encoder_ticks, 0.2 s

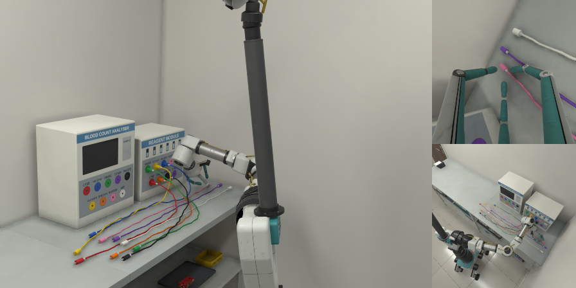R joints 71 90 -51 75 -146 98 84, 383 -896 939, -24 -75 -61, 19 58 -79, 38, tips 0 -25 200, 22 13 199, -22 13 200. Torso joints 222. Base. Camera -2 1280 1660, 15 -96 -23, -98 -17 6
2852,3072,1473,2907,388,3168,3005,38,0,-25,200,22,13,199,-22,13,200,222,0,0,2048

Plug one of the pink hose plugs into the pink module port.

2840,3076,1463,2874,396,3128,3003,20,0,-15,200,13,8,199,-13,8,200,222,0,0,2048
